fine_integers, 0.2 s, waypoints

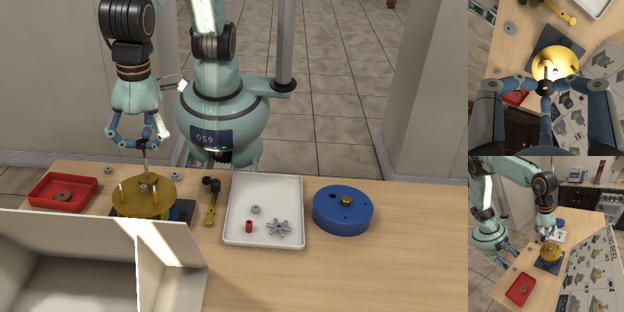R 531 3 190, 0 -1 -100, 99 11 0, 27, tips 0 -23 133, 17 10 133, -18 10 133. Base. Camera 1197 334 661, -80 -18 -57, -22 98 0
53111,276,19012,20858,23367,-107,2674,0,-2284,13255,1749,1015,13264,-1834,1033,13287,0,0,0

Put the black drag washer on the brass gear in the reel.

53111,276,18012,20860,23369,-108,1318,0,-1906,13055,1343,849,13033,-1332,691,13007,-59,7,0
